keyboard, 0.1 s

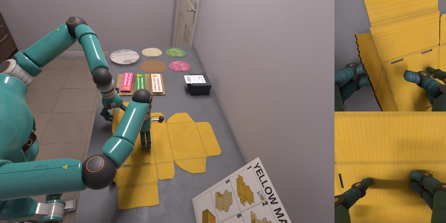R -46 719 563, 4 100 0, 19 -1 -98, 73, tips 0 -45 145, 12 45 146, -12 45 146. L -168 694 647, 21 98 -3, 97 -21 -14, 49, tips 0 31 130, 12 -36 132, -12 -34 132. Base. Camera 1537, 5 69 72, 100 -8 0

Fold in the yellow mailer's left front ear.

R> x1 L> a4 f6 w9 e6 j1 x4 index 0 2 0
